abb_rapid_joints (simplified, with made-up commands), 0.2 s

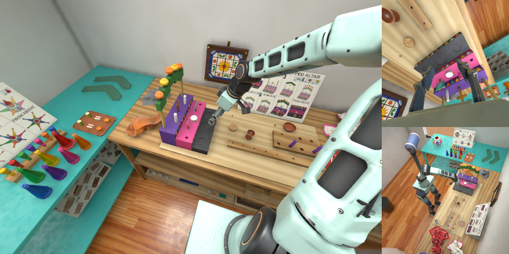R joints 22 30 45 113 -14 35 -41, 484 184 219, 10 26 -96, -93 36 0, 69. Torso joints 442. Base. Camera -8 158 751, 59 19 -79, 30 -95 0
MoveAbsJ [22.1,29.7,45.1,113.1,-13.7,35.1,-41.0], v10, fine, tool0;
g_MoveTo 69.4;
Set_torso [441.9];
Set_base [0.0,0.0,0.0];

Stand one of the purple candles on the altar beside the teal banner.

MoveAbsJ [25.2,27.0,42.9,115.6,-11.2,33.0,-38.0], v200, fine, tool0;
Set_base [0.0,-0.1,0.0];
